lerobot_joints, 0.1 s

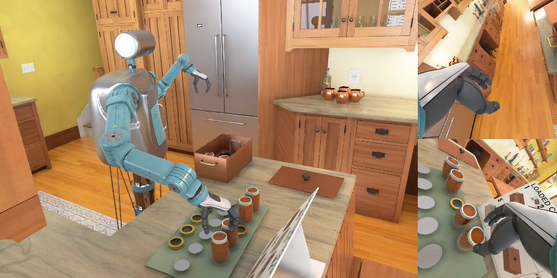R joints 15 73 -9 54 102 -59 -52, 401 -663 133, 0 0 -100, 98 19 0, 61, tips 15 9 125, 23 84 126, 6 85 126. L joints -8 61 50 128 69 -102 20, 326 474 322, 0 0 -100, -99 -15 0, 44, tips 15 -18 124, 24 -76 125, 6 -76 126. Torso joints 457. Base. Camera 408 -1462 735, -3 93 -36, 100 1 -5
{"right_j1.pos": 14.7, "right_j2.pos": 73.3, "right_j3.pos": -8.6, "right_j4.pos": 54.3, "right_j5.pos": 102.4, "right_j6.pos": -58.5, "right_j7.pos": -52.1, "right_grip.pos": 63, "right_thumb_x.pos": 14.7, "right_thumb_y.pos": 9.1, "right_thumb_z.pos": 124.7, "right_index_x.pos": 23.5, "right_index_y.pos": 84.3, "right_index_z.pos": 125.7, "right_middle_x.pos": 6.3, "right_middle_y.pos": 85.2, "right_middle_z.pos": 125.9, "left_j1.pos": -8.2, "left_j2.pos": 60.8, "left_j3.pos": 50.0, "left_j4.pos": 127.9, "left_j5.pos": 68.9, "left_j6.pos": -102.3, "left_j7.pos": 20.0, "left_grip.pos": 45, "left_thumb_x.pos": 15.2, "left_thumb_y.pos": -17.6, "left_thumb_z.pos": 124.2, "left_index_x.pos": 24.3, "left_index_y.pos": -76.3, "left_index_z.pos": 125.5, "left_middle_x.pos": 6.0, "left_middle_y.pos": -76.1, "left_middle_z.pos": 125.5, "t1.pos": 456.5, "forward.pos": 0.0, "left.pos": 0.0, "turn_left.pos": 0.0}

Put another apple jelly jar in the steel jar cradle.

{"right_j1.pos": 16.1, "right_j2.pos": 70.6, "right_j3.pos": -9.3, "right_j4.pos": 51.7, "right_j5.pos": 101.3, "right_j6.pos": -57.8, "right_j7.pos": -54.5, "right_grip.pos": 64, "right_thumb_x.pos": 14.8, "right_thumb_y.pos": 8.8, "right_thumb_z.pos": 124.7, "right_index_x.pos": 23.5, "right_index_y.pos": 84.5, "right_index_z.pos": 125.7, "right_middle_x.pos": 6.3, "right_middle_y.pos": 85.4, "right_middle_z.pos": 125.9, "left_j1.pos": -8.2, "left_j2.pos": 60.8, "left_j3.pos": 50.0, "left_j4.pos": 127.9, "left_j5.pos": 68.9, "left_j6.pos": -102.3, "left_j7.pos": 20.0, "left_grip.pos": 46, "left_thumb_x.pos": 15.3, "left_thumb_y.pos": -17.3, "left_thumb_z.pos": 124.2, "left_index_x.pos": 24.2, "left_index_y.pos": -76.4, "left_index_z.pos": 125.4, "left_middle_x.pos": 5.9, "left_middle_y.pos": -76.1, "left_middle_z.pos": 125.5, "t1.pos": 456.5, "forward.pos": -0.1, "left.pos": 0.1, "turn_left.pos": 0.0}
